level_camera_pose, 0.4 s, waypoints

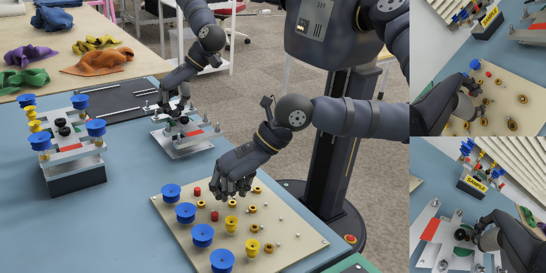R -77 465 895, -1 100 0, -97 -1 -25, 0, tips 26 49 118, 23 54 123, 8 60 125, -10 43 56, -22 42 51. L 66 508 603, 0 100 1, 99 0 17, 26, tips 15 -26 124, 24 -67 125, 6 -67 125, -10 -40 66, -22 -39 60. Base. Camera 547, 0 52 85, 100 -1 0
R481616474499600500403499475000t500500500i500500500m500500500r500500500l500500500 L516627401500600501599500517026t500500500i500500500m500500500r500500500l500500500 B500500500

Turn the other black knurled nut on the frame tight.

R482616475500600500401500486000t494514494i498487496m497482493 L517627401500600501598500517026l500500499
